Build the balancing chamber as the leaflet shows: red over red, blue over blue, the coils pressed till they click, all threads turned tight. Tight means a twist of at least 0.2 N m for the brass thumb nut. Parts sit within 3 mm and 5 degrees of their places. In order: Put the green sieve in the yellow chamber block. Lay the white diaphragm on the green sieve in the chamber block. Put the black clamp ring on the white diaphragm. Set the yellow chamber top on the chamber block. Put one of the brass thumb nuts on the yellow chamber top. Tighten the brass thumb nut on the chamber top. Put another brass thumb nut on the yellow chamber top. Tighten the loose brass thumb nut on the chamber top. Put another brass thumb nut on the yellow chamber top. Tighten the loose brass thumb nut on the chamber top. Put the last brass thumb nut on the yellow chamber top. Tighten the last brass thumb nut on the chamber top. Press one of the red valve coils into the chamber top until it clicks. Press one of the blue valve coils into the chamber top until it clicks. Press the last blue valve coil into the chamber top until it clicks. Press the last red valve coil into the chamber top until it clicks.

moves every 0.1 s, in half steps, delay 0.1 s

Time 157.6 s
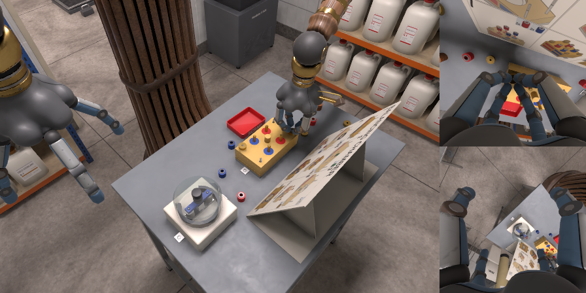C551 R421614336500600500572500569195t500390679i609500679m500609679r391500679e335542397 L549682415500600500529500404014t500517679i516500679m500483679r483500679e594567498

L499498504500408500500
L499498504500408500500
L499498504500408500500
L499502502500408500500
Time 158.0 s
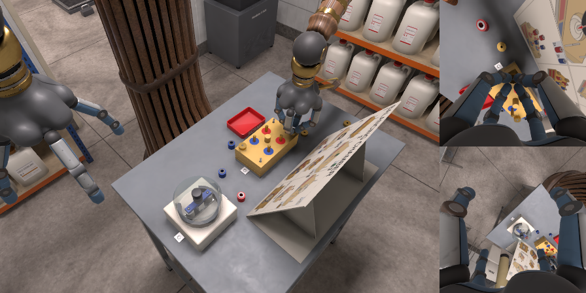C551 R421614336500600500572500569195t500390679i609500679m500609679r391500679e336542397 L549682415500600500585500447014t500517679i516500679m500483679r483500679e594566498

L499508502500408500500
L501510502500414500500
L501506504500448500500
L499502504500482500500
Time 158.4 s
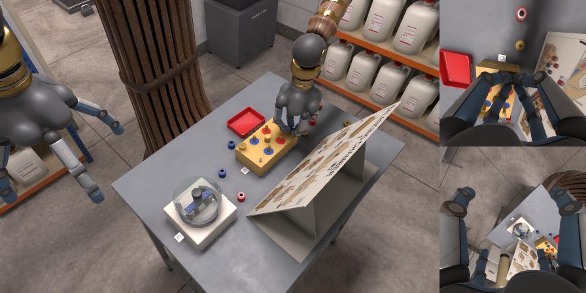C551 R421614336500600500572500569195t500390679i609500679m500609679r391500679e336542397 L549684415500600500597500523014t500517679i516500679m500483679r483500679e594567497

hold
hold
L499504502500542500500m500500501r501500500
L499510502500582500500i500499500
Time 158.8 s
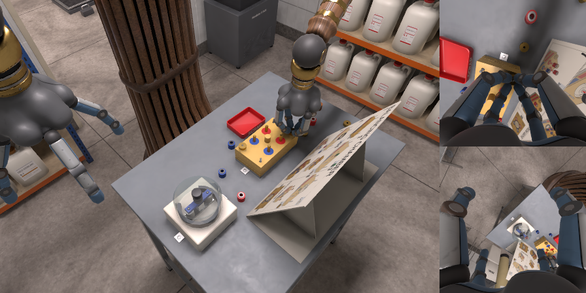C551 R421614336500600500572500569195t500390679i609500679m500609679r391500679e336542397 L549684415500600500595500531013t500517679i516501679m500484678r483500679e594567497

L501510504500594500500
L501510504500594500500t500499500i500499501
L501512504500594500500r500498500
L501512504500596500500
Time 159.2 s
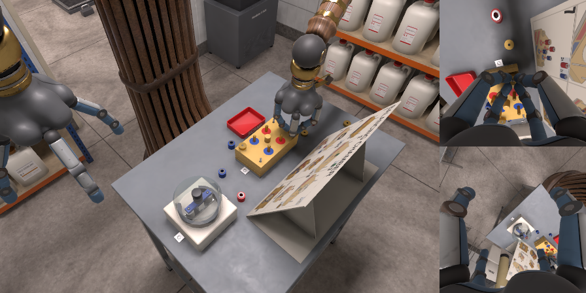C551 R420614336500600500572500569195t500390679i609500679m500609679r391500679e336542397 L549684415500600500597500475013t500517679i516500679m500484679r484501679e594568497

L501512504500596500500
L499512504500594500500
L499512504498594501500r501498500
L499512504499596502500
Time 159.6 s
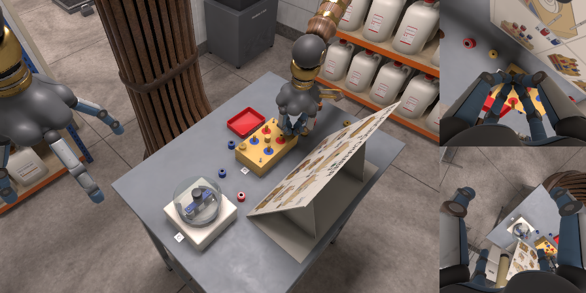C551 R420614336500600500572500569195t500390679i609500679m500609679r391500679e336542397 L549684415501600501549500413013t500516679i516500679m500484679r484501679e594568497

L499512504500596500500r501498500
L499512504500594500500
L499512504499594502500
L501512504499594502500
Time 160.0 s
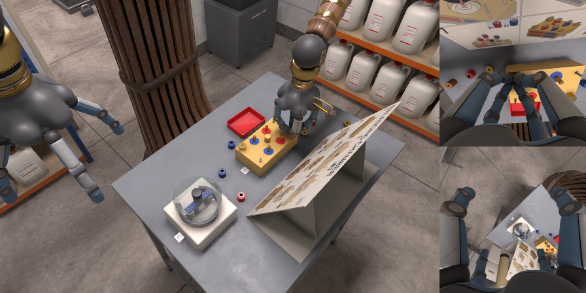C551 R421614336500600500572500569195t500390679i609500679m500609679r391500679e336542397 L549684415501600500480500402013t500516679i516500679m500484679r484500679e594568497

L501512504500594500500
L499512504500596500500m501500500r501498499
L499512504499596502500
L501512504499594502500
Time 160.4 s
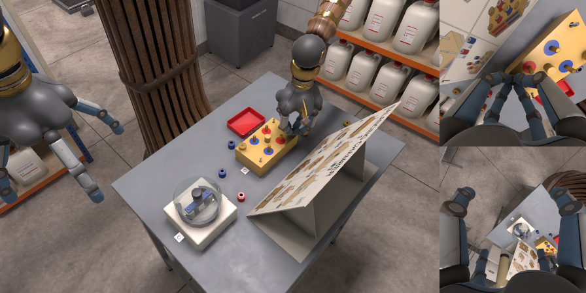C551 R420614336500600500572500569195t500390679i609500679m500609679r391500679e336542397 L549684415501600500421501439013t500516679i516500679m500483679r483500679e594568497

L501512504500594500500
L499512504500596500500i502499501
L499512504500596500500t500500501
L501512504502594501500t500501501r502498500
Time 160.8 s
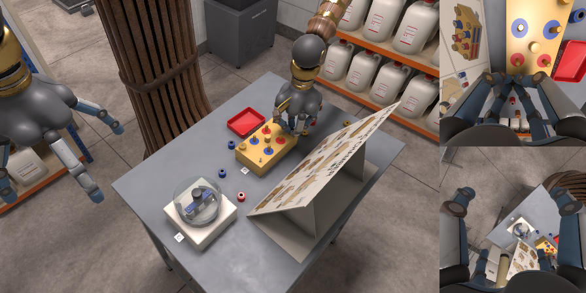C551 R420614336500600500572500569195t500390679i609500679m500609679r391500679e336542397 L549684415500600500400500506013t500516679i515500679m499484679r483500679e594569497

L501512504502594501500m502500500
L501512504499594502500t500501500i502499501r502497500
L501512504500594500500
L499512504500596500500i502499501
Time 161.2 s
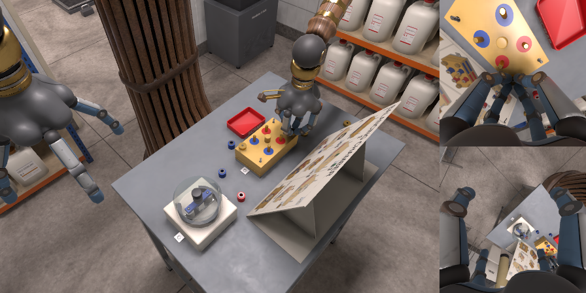C551 R420614336500600500572500569195t500390679i609500679m500609679r391500679e336542397 L549684415500600500423500563013t500516679i516500679m499484679r483500679e595569498

L499512504502596501500
L499512504502594501500i502500501
L499512504500594500500m503500501
L499512504500590500500i501503501m503500501r501495500
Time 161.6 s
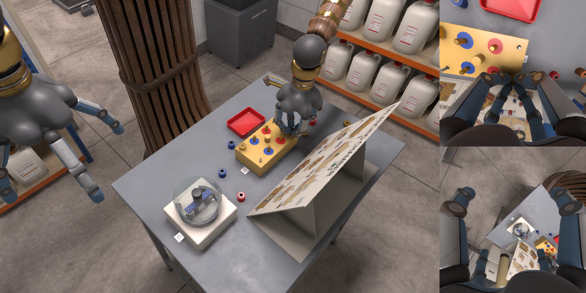C551 R421614336500600500572500569195t500390679i609500679m500609679r391500679e336542397 L549684415500600500492500600013t500517679i517497679m499484679r485502679e594569498

L499512504500556500500i502505501
L497512503500520500500t500499499i501506501r500494500
Li501507501r499493500
Lr499493501
